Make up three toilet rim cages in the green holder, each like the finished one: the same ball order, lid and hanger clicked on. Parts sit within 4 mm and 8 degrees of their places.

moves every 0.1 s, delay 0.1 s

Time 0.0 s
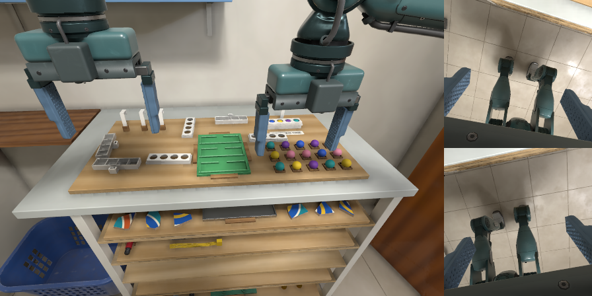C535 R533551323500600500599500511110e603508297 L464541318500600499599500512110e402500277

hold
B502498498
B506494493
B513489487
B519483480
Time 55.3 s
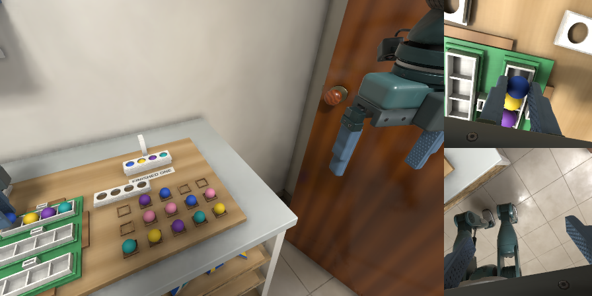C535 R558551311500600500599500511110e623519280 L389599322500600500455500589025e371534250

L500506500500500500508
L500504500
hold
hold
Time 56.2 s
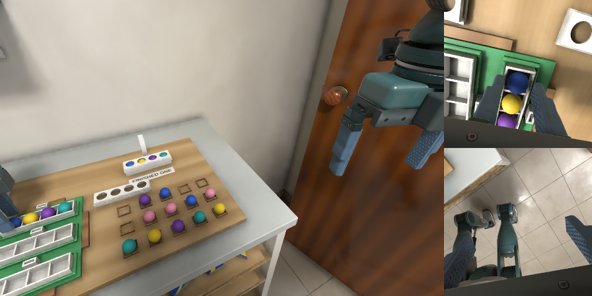C535 R558551311500600500599500511110e623519280 L390598322500600500455500589034e372532250

L530488494
L542491494
L549494493
L552497491
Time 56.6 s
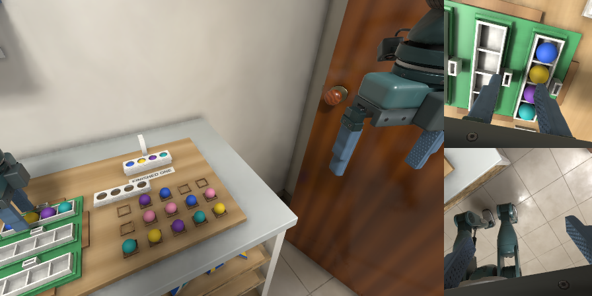C535 R558550311500600500599500511110e623519280 L407594319499600500455500589040e373530253

L552499491e509490519
L552500492e512488523
L553501492
L553503491
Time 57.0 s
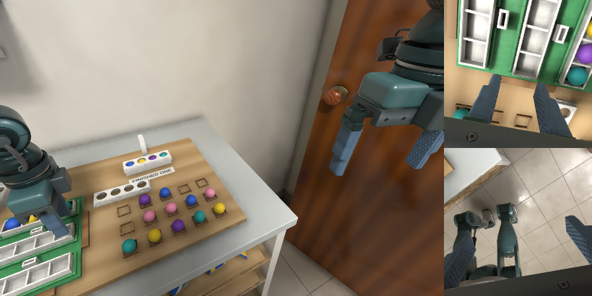C535 R558550311500600500599500511110e623519280 L430594316499600500455500589040e378526263

L552504491500499499500
L547505492
L541507494500500499500e522493527
L530508496e517496520
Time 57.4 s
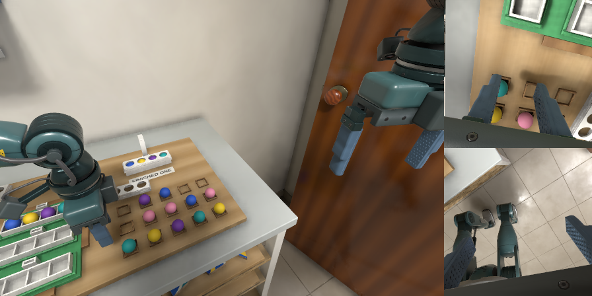C535 R558550311500600500599500511110e623519280 L451597312500600500454500589040e387523276

L518507497
L508504498
hold
hold
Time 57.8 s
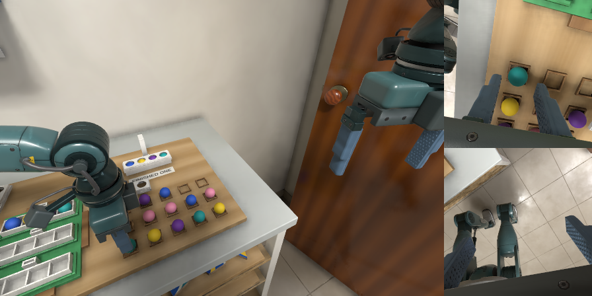C535 R558550311500600500599500511110e623519280 L456598311500600500454500589040e390523279

hold
L499507500
L499514500
L499516500
L500515500
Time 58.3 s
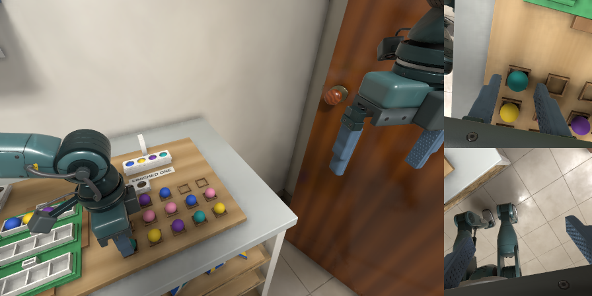C535 R558550311500600500599500511110e623519280 L455603311500600500454500589040e390526280

L500509500
L500503500
hold
L500500500500500500483
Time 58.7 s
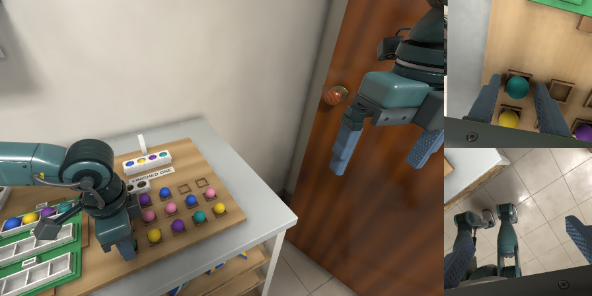C535 R558550311500600500599500511110e623519280 L455605311500600500454500589040e390527281

hold
L500500500
hold
hold
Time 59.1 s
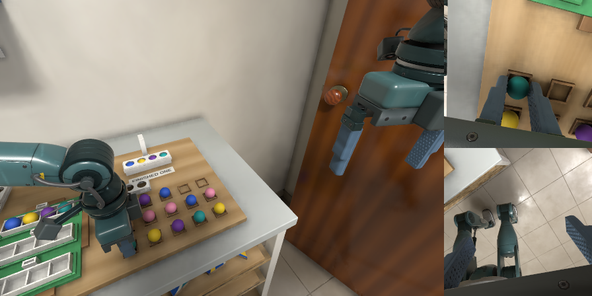C535 R558550311500600500599500511110e623519280 L455605311500600500454500589025e390527281

hold
L498494500
L493488501
L480485503
L466486506
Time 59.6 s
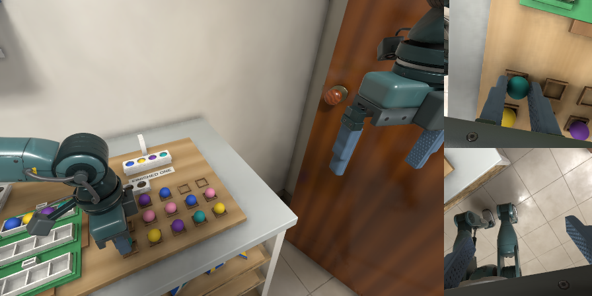C535 R558550311500600500599500511110e623519280 L451601312500600500454500589025e387526277

L454488508e477500469
L448491508e478502467
L448494508e481505469
L454497508e486506475
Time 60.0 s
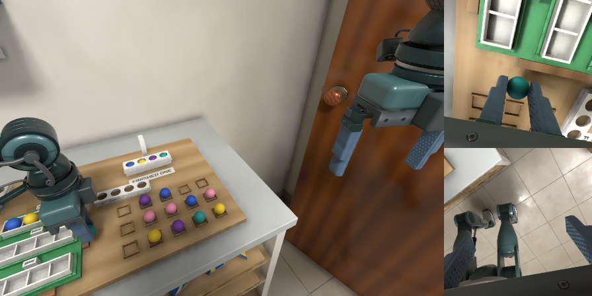C535 R558551311500600500599500511110e623519280 L427597316501600500454500589025e378527263

L466500505
L478503503
L490503502
L497501501500500501500
